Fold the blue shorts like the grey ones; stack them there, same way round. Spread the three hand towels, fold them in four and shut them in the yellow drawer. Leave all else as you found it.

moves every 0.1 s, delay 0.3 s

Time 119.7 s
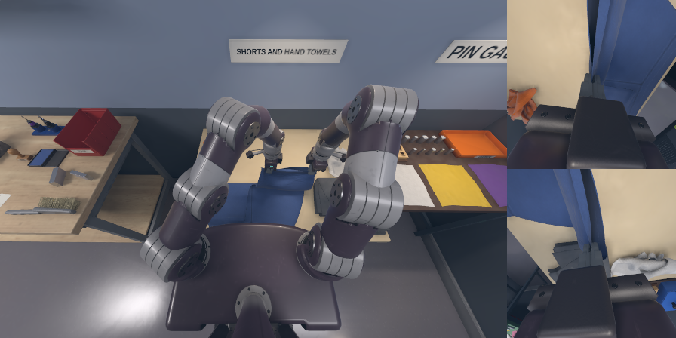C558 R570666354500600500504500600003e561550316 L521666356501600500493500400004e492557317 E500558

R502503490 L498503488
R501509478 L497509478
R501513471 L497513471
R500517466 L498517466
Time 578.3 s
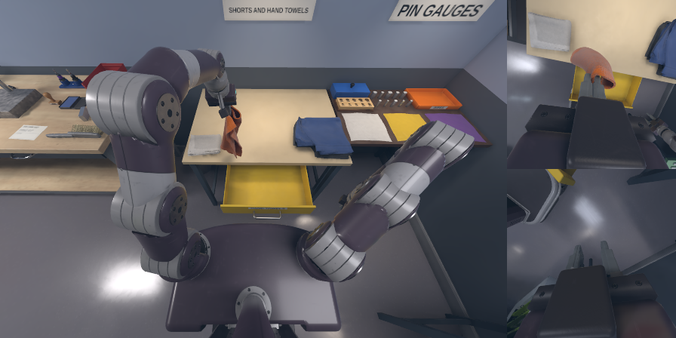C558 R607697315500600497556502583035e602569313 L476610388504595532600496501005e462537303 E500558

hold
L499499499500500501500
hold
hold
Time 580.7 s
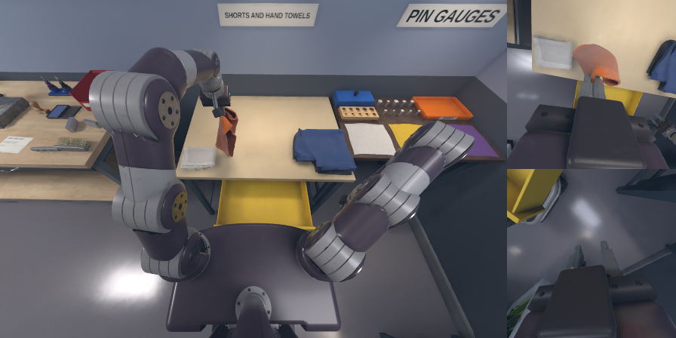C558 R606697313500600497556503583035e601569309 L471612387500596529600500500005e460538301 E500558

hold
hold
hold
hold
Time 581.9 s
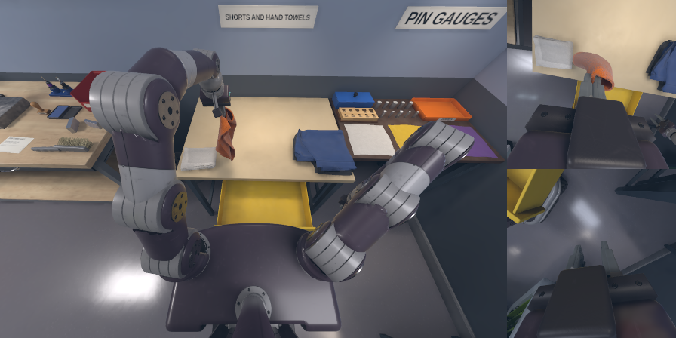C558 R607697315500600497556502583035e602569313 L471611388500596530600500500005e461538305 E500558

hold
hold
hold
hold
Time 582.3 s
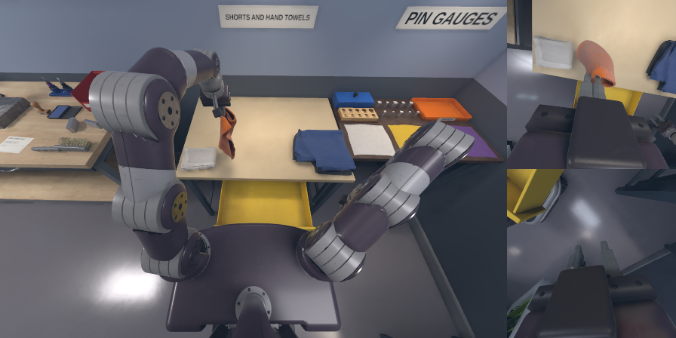C558 R607697315500600497556502583035e602569313 L471611388500595530600499500005e461538305 E500558

hold
hold
hold
hold
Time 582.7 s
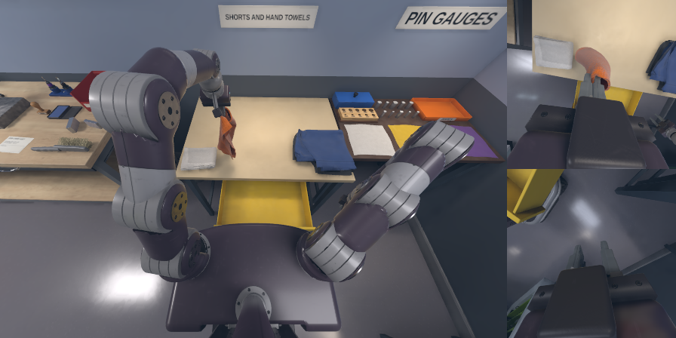C558 R607697315500600497556502583035e602569313 L471611388500595530600500500005e461538305 E500558

hold
hold
hold
hold
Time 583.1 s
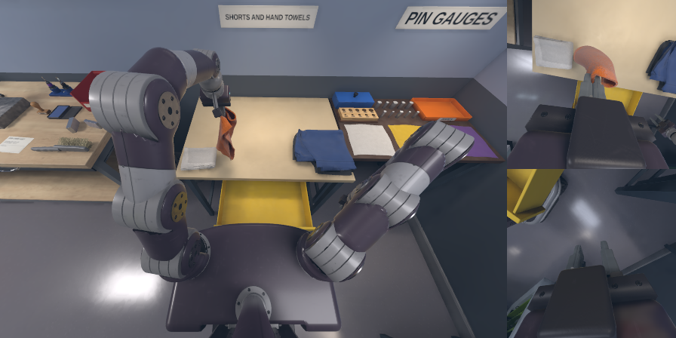C558 R607697315500600497556502583035e602569313 L471611388500595530600500500005e461538305 E500558

hold
L507499499501500499500
L516499500501500498500
L525500501502500497500
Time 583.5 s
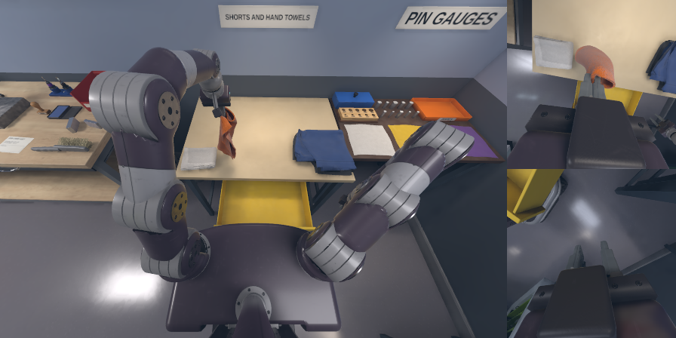C558 R607697315500600497556502583035e602569313 L471611388500595530600500500005e461538305 E500558

L531500502502500496500
L534501502502500496500
L535501502502500495500
L535501502503500495500
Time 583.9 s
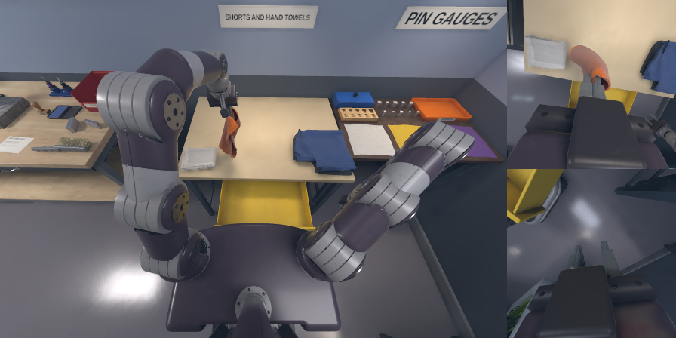C558 R607697315500600497556502583035e602569313 L479612389503595531600496500005e463538305 E500558

L535501502503500495500
L535502501503501495500
L535502501502501495500
L534502501502500495500
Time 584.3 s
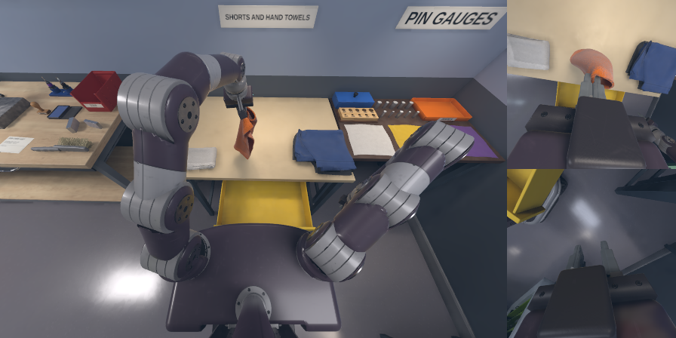C558 R607697315500600497556502583035e602569313 L494613390509594534600491500005e468540306 E500558

L535502501502500494500
L537502500503500494500
L537503500503500495500
L537503500502500495500
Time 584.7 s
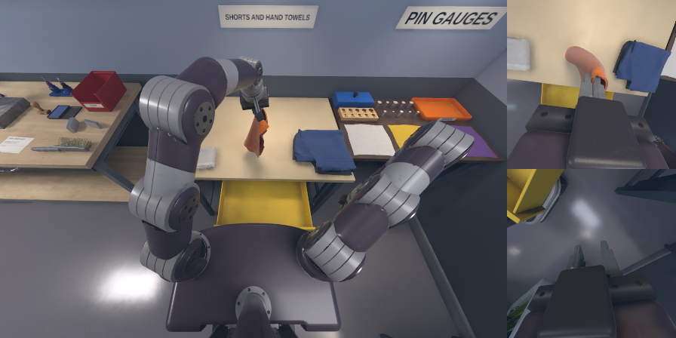C558 R606697315500600497556502583035e602569313 L509614391514592537599485500005e473542308 E500558

L537504500502500495500
L535505500502500494500
L531506500502500495500
L526511501501500496500
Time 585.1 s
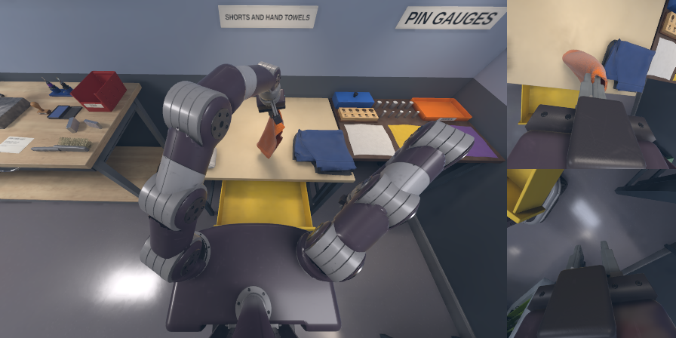C558 R606697315500600497556502583035e602569313 L525616391520590539598478500005e479545310 E500558

L522516501501500497500
L515524502499500498500
L507529502498501500500
L494532502497501502500
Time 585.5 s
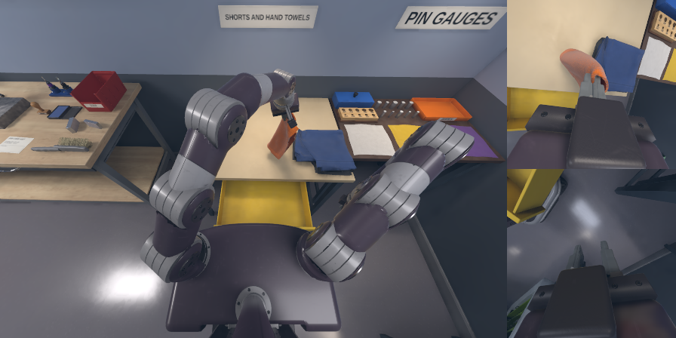C558 R606697315500600497556502583035e602569313 L538620392524588541596473500005e486550312 E500558

L483530501495501504500
L476527500494501505500
L474525499494501505500
L472524499495501505500
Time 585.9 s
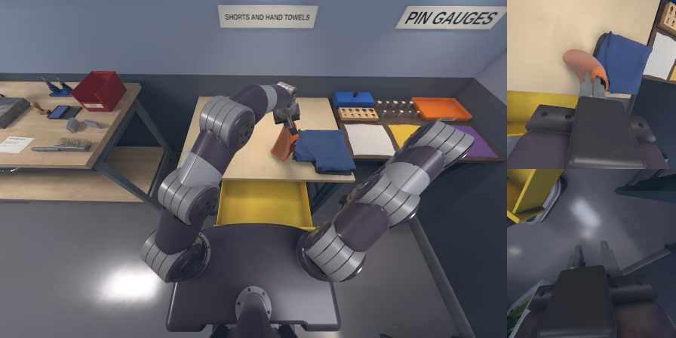C558 R606697315500600497556502583035e601569313 L539633393523590538597475500005e489557316 E500558

L472523499494501505500
L472523499494501504500
L472523499494501503500
L473522499495501502500
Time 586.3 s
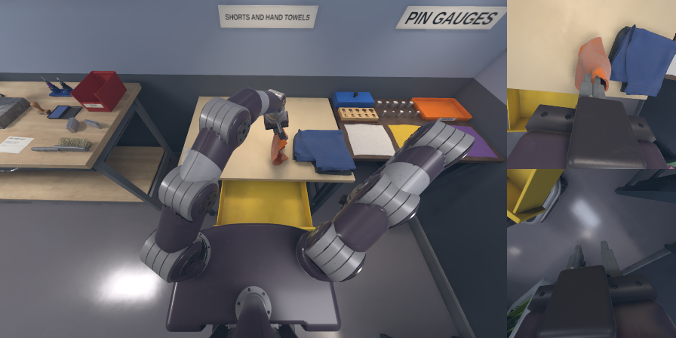C558 R606697315500600497556502583035e602569313 L529644393517594529598482500005e487561321 E500558

L472521499495501501500
L473522498494501500500
L472523498494501500500
L473521499494501501500
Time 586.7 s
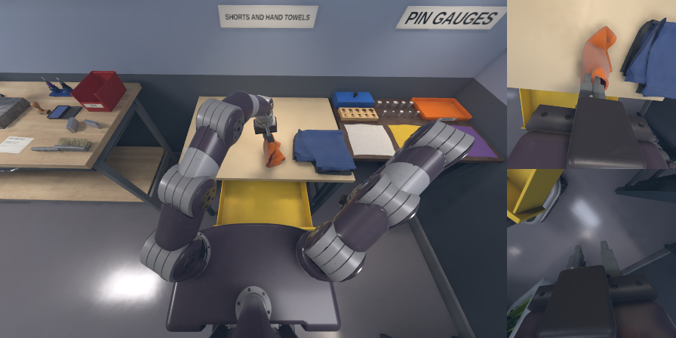C558 R606697315500600497556502583035e602569312 L518653393514597521599486500005e484564325 E500558

L472521499494501501500
L472521499495500500500
L473521500497500499500
L473521499497500499500
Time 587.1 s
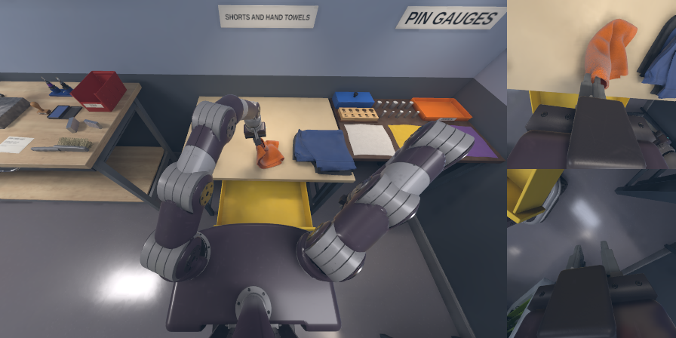C558 R606697315500600497556502583035e602569312 L507663393514598512599486499005e479569330 E500558

L472522499497501499500
L472521499497501499500
L472520499497500499500
L472519499498500500500
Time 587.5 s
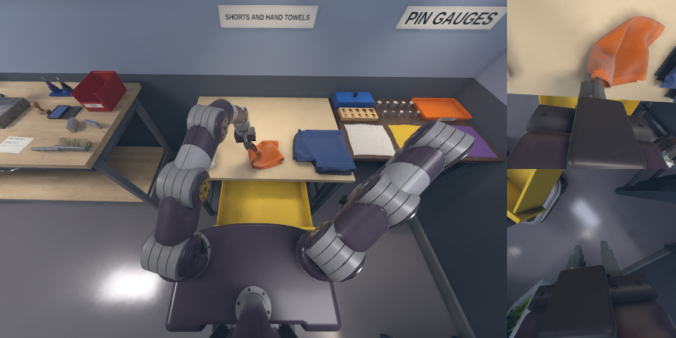C558 R607696315500600497556502583035e602569312 L496673393515599506599485500005e473574335 E500558

L471520499498501500500
L470519499498500501500
L471518499499500502500
L475515499499500503500
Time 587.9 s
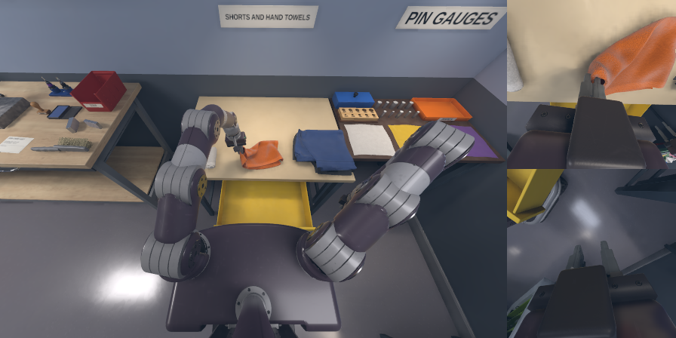C558 R607697315500600497556502583035e602569312 L484681393517599502599483500005e467580338 E500558

L481510499
L490505499
hold
L499499499
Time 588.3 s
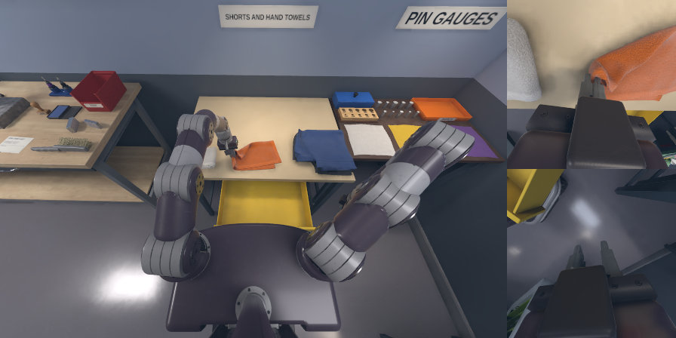C558 R607696315500600497556502583035e602569312 L474689393515599500599485500005e461586341 E500558

L499499499
L499499499500500501531
L498500499500500504500
L496501499500501507522
L491502499
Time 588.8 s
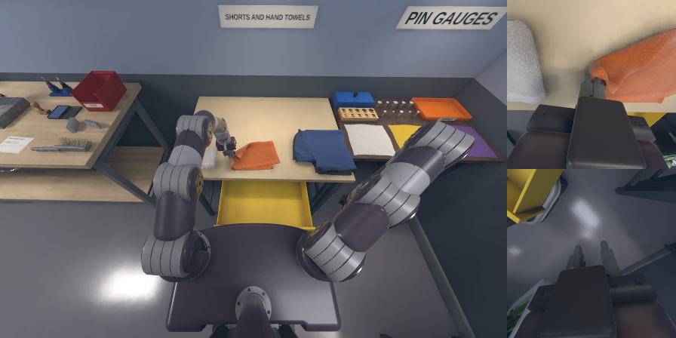C558 R607697315500600497556502583035e602569312 L472690393514599500599486500005e460587341 E500558

L486503499500500502493
L482503499
L481501499501500501494
L481499499
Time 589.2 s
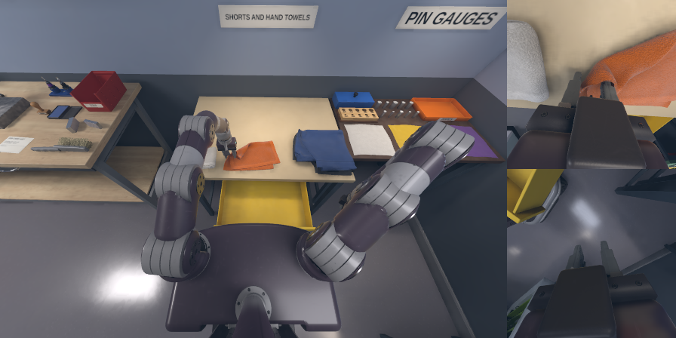C558 R607697315500600497556502583035e602569312 L470690393508600500600492499039e461587341 E500558

L482497499500500500500
L484493499
L487490499
L488487499
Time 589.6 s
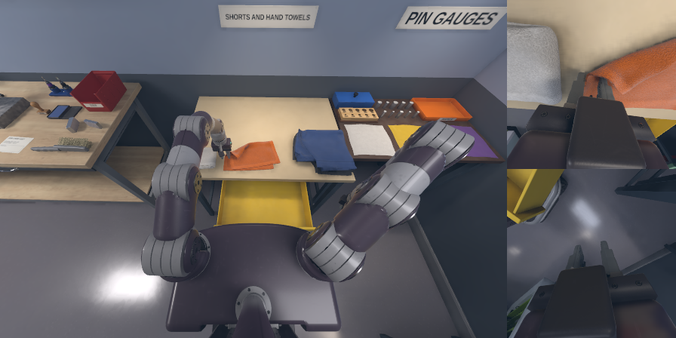C558 R607696315500600497556502583035e602569312 L463691393507600500600493499028e457587341 E500558

L489485498500500500497
L489485498
L489486497500500500495
L488486497
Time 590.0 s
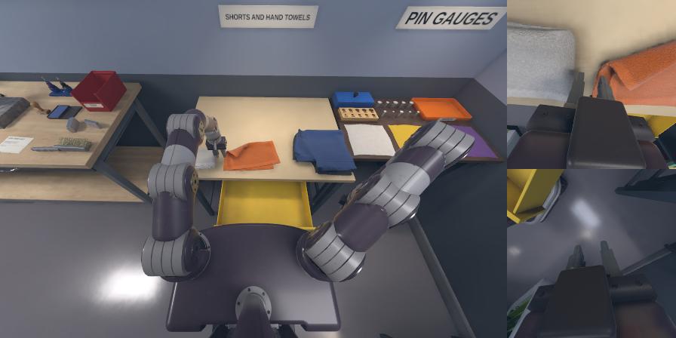C558 R607697315500600497556502583035e602569312 L458688393507600500600493499028e454585341 E500558

L487486497
L487487496
L487487495500500500497
L489490495
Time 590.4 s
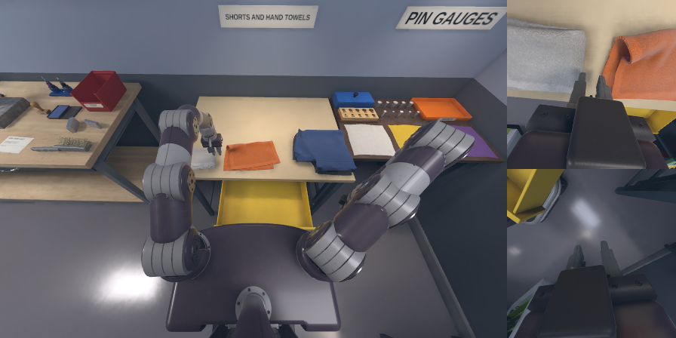C558 R607697315500600497556502583035e602569312 L453682393507600500600493499023e451580339 E500558

L491492496
hold
L498498499
hold
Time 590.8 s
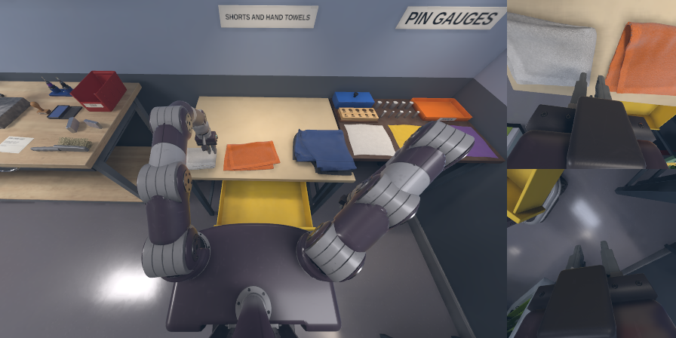C558 R607697315500600497556502583035e602569312 L448677391507600500600493499020e448576337 E500558

hold
L492499501500500501507
L485500504501500502519
L478503507502500502500
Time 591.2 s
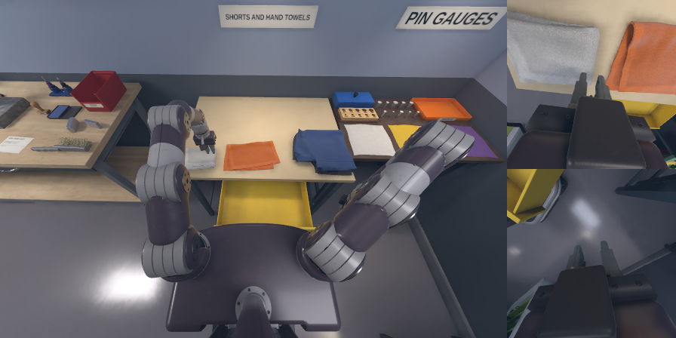C558 R607697315500600497556502583035e602569312 L447676391507600500600493499020e448575337 E500558

L473506508502500503511
L473508508502500503500
L477510508502499503500
L480514507
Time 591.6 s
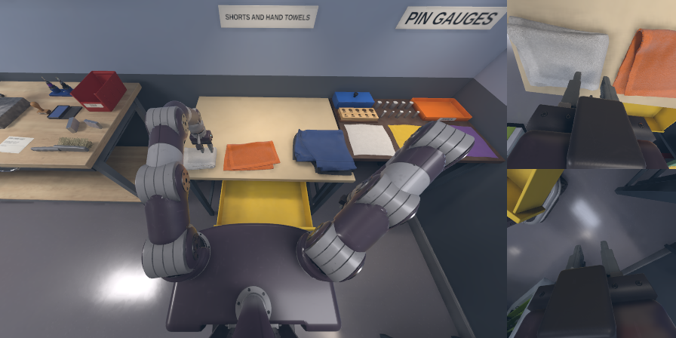C558 R607697315500600497556502583035e602569312 L440677393505600501600495499049e445577337 E500558

L482518507502500502500
L486518505
L491515503502500501500
L495508501501500501500
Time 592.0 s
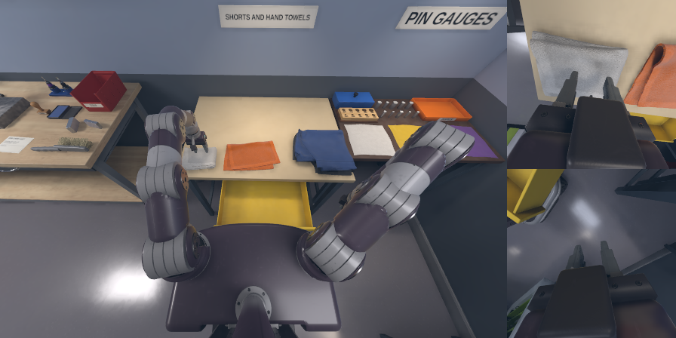C558 R607696315500600497556502583035e602569312 L431683397501600503600499500050e441583339 E500558

hold
hold
L500499499
hold
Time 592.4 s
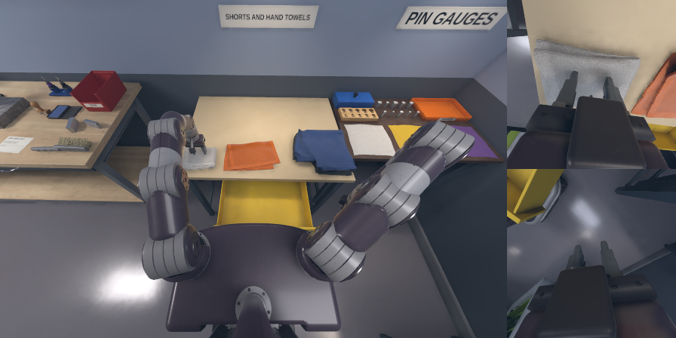C558 R607696315500600497556502583035e602569312 L428688399500600505600500499050e439589340 E500558

hold
L500500499
L500503499
L500505499
L499505499
L499505499
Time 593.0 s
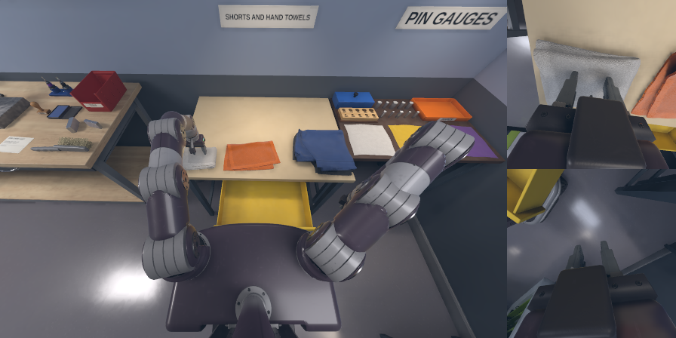C558 R607696315500600497556502583035e602569312 L428688399500600505600500499050e439590341 E500558

L499505499
L500505499
L500505499
L499499499
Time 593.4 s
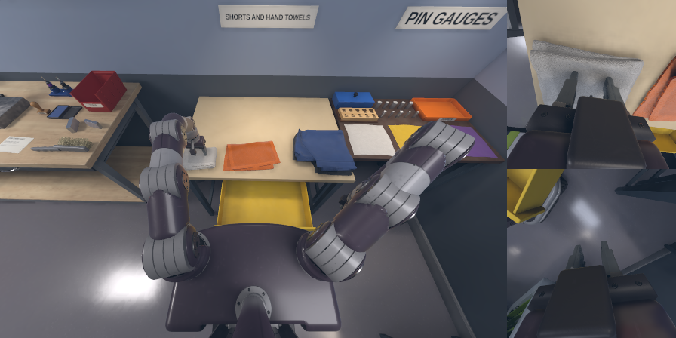C558 R607696315500600497556502583035e602569312 L428691399500600505600500499050e439591341 E500558

hold
hold
hold
hold
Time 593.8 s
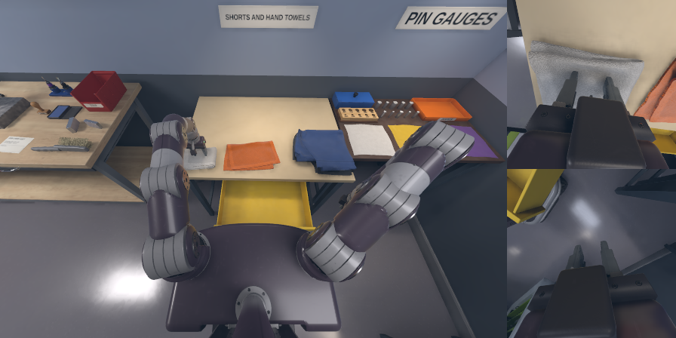C558 R607697315500600497556502583035e602569313 L428691399500600505600500499050e439592341 E500558

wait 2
L500500496
L500500493
L499500489500499500500
L499500486
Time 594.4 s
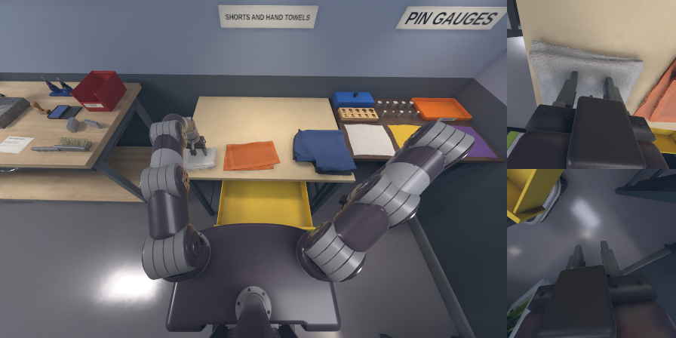C558 R607697315500600497556502583035e602569312 L428691399500600505600500499050e439592341 E500558

L499500485
L500500485
L500501484500499500500
L500501484
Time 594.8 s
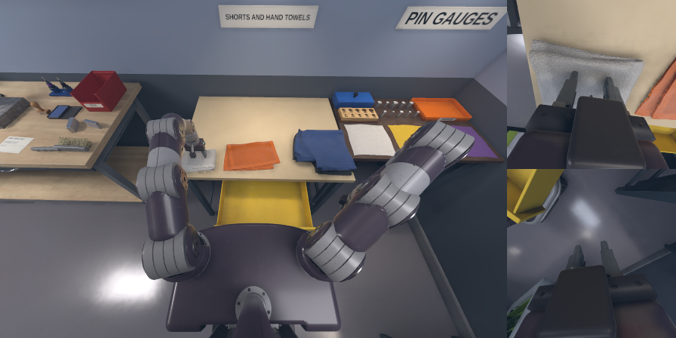C558 R607697315500600497556502583035e602569312 L428691394500600505600500500050e439589340 E500558

L499500484
L499500485
L499501485500499499500
L500501484
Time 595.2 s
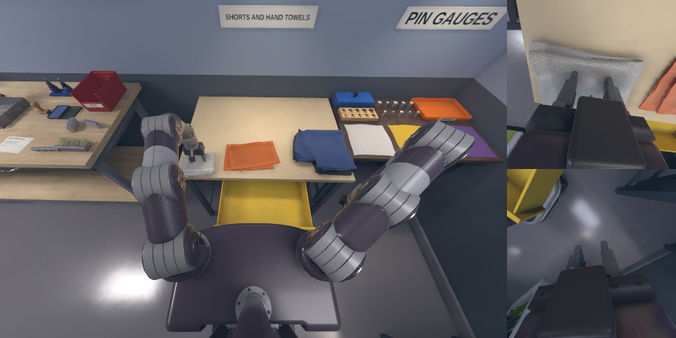C558 R607697315500600497556502583035e602569312 L428691388499600506600501501050e438584338 E500558

L500501484
L500501484
L499501484499499500500
L499500485
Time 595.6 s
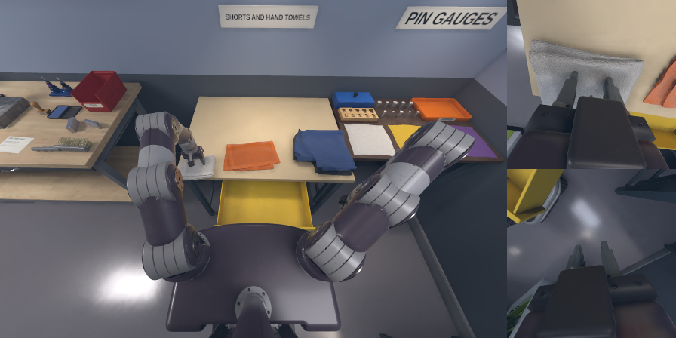C558 R607697315500600497556502583035e602569313 L428691382500600506600500502050e438580336 E500558

L499501487
L500501489
L500501493
hold
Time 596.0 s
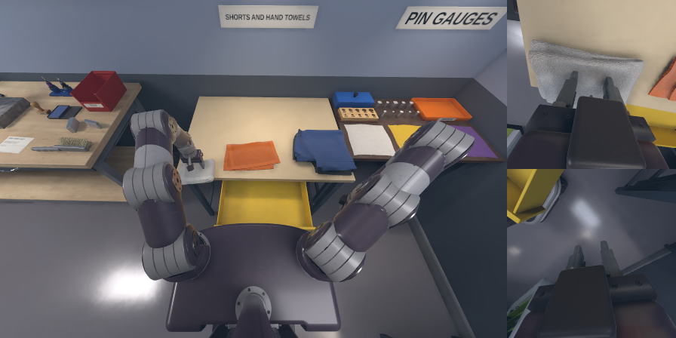C558 R607697315500600497556502583035e602569313 L428691376500600506600500503050e437577334 E500558

hold
hold
hold
hold
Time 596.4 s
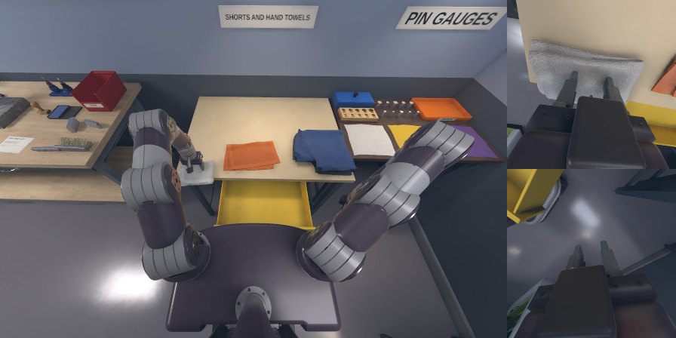C558 R607697315500600497556502583035e602569313 L428691374500600505600500503050e437576333 E500558

hold
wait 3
L500491499500498500500
L500482499500495500500
L500477500501492499500
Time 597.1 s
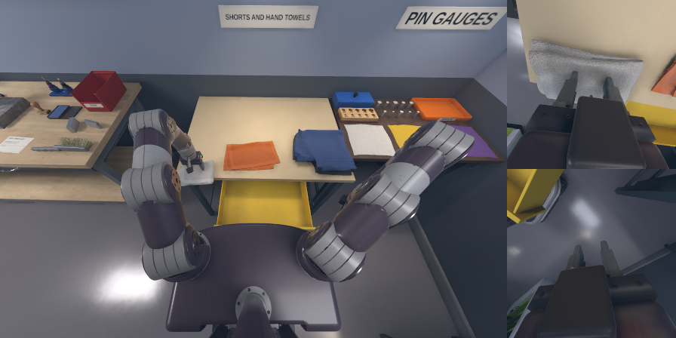C558 R607697315500600497556502583035e602569313 L428691374500600505600500503050e437576333 E500558

L500476500502489499500
L499477500503487499500
L500479499503486500500
L500481498503486500500
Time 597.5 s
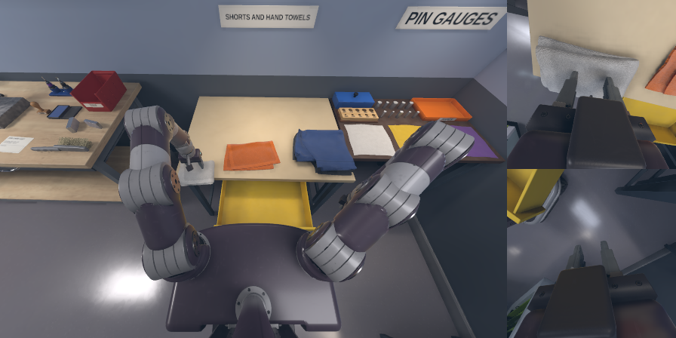C558 R607696315500600497556502583035e602569312 L428686374500600506600500509050e438572331 E500558

L500484497502487499500
L499488497502487499500
L499490497503486500500
L499494496503489500500
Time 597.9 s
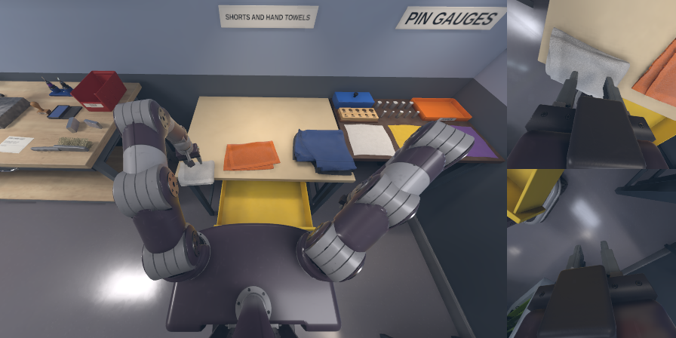C558 R607696315500600497556502583035e602569313 L428677374499599510596499529050e439564327 E500558

L499497497502492499500
L499499498
L500499499500498500500
hold
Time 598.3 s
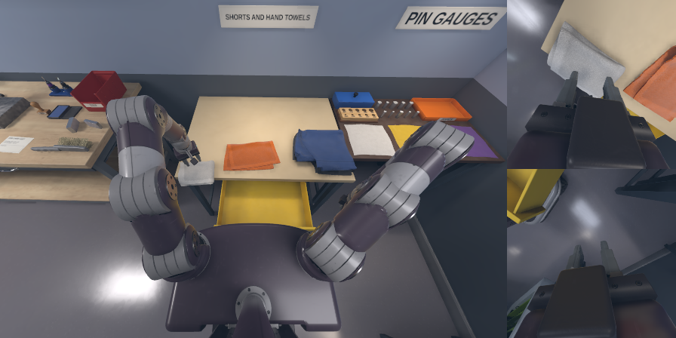C558 R607697315500600497556502583035e602569313 L428673373497599513589497546050e440560324 E500558

hold
hold
B499500500
L499500499 B490500500
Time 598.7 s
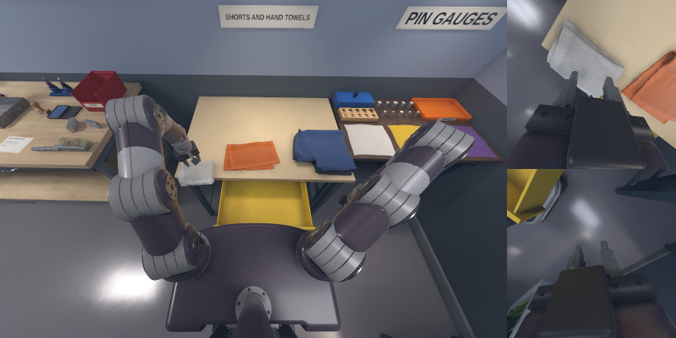C558 R607697315500600497556502583035e602569313 L428673373497599514587496550050e440560324 E500558

B475500499
B460500499
B451500498
B450501498
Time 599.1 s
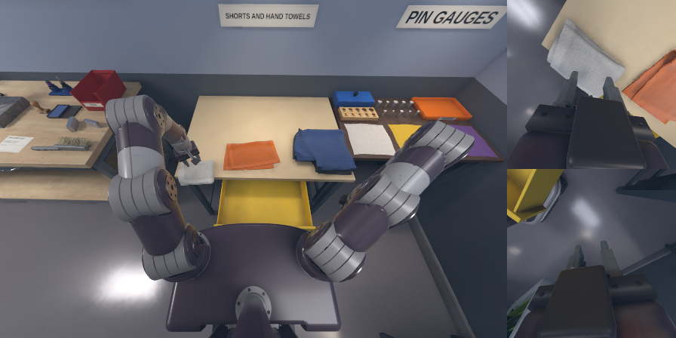C558 R607697314500600497556503583035e602569312 L428674372497599513587496550050e440560323 E500558

B457501499
B472500500
hold
L500502505
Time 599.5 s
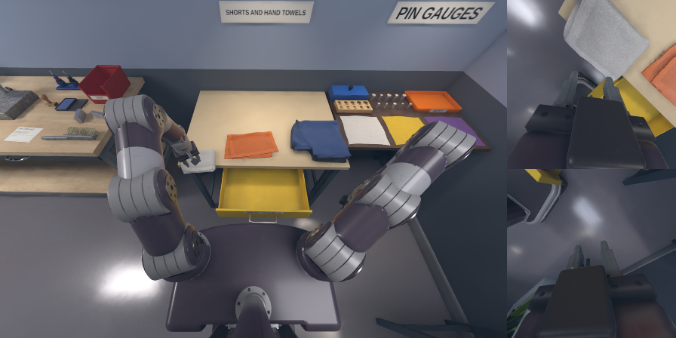C557 R607696316500600498556502583035e602569316 L428672373497599514587496550050e440560328 E500558

hold
hold
hold
hold
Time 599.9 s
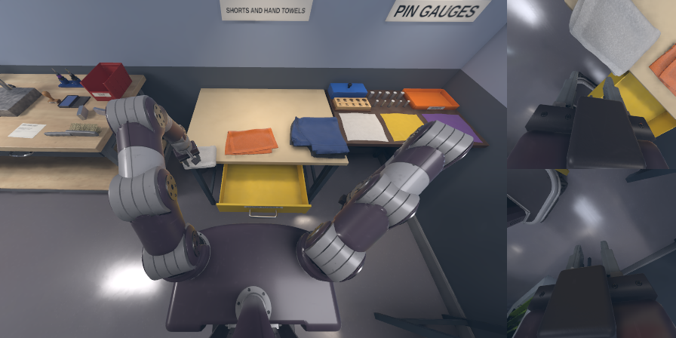C558 R607697315500600497556502583035e602570312 L428673373497599514587496550050e440560324 E500558

hold
hold
hold
hold
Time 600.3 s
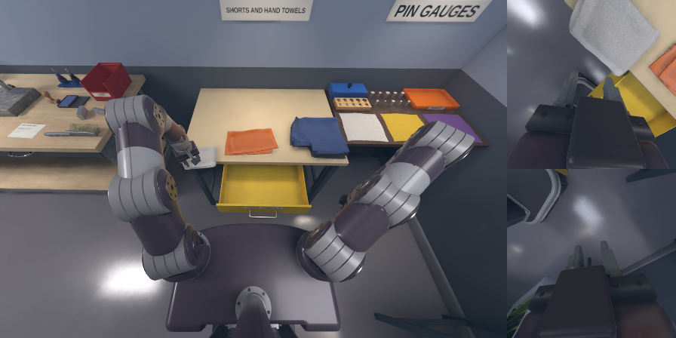C558 R607696315500600497556502583035e602569313 L428673373497599514587496550050e440560324 E500558

L499503498504496500505
L499508497507492500500
L498510497508491500500
L498509497508491501500
